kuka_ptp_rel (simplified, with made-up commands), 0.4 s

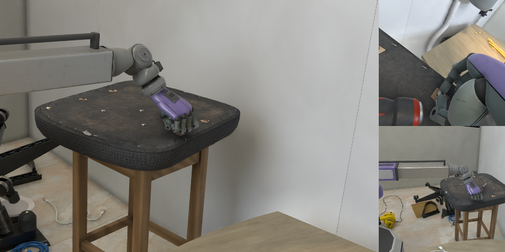R joints -61 87 313 -34 -67 81, 554 729 199, 3 18 -98, 99 -14 1, 0, tips 18 37 103, 20 56 103, 7 34 80, -8 30 72, -17 31 64. Torso joints 431. Camera 964 -712 783, -24 90 -35, 96 28 7

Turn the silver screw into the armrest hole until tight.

PTP_REL {A1 2.78, A2 0.44, A3 -16.0, A4 11.51, A5 10.13, A6 -33.00}
SET_thumb({thumb_x 0.2, thumb_y -3.8, thumb_z 0.7})
SET_index({index_x -0.1, index_y 4.4, index_z 1.3})
SET_ring({ring_x 0.3, ring_y -0.1, ring_z 1.2})
